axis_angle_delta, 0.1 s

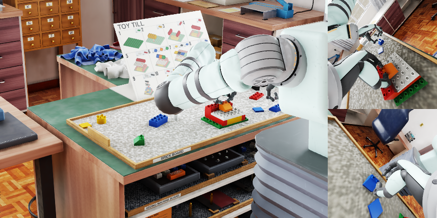R 404 -225 39, 0 1 -100, -99 -14 0, 13, tips 15 21 91, 15 57 92, 6 37 63. L 458 -28 66, -1 1 -100, 2 100 1, 12, tips 14 -22 91, 15 -54 92, 5 -37 54. Camera -785 1135 723, 75 -55 -37, -59 -81 1

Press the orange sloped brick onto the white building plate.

right position: 0.0 0.0 0.0; gripper: 1.3; thumb: 0.0 0.0 0.0; index: 0.0 0.0 0.0; middle: 0.0 0.0 0.0
left position: 0.3 0.0 -0.2; rotation: 0.90 -0.02 -0.43 0.9; gripper: 0.0; thumb: 0.0 -0.3 -0.2; index: 0.1 0.6 -0.2; middle: 0.0 0.0 0.0
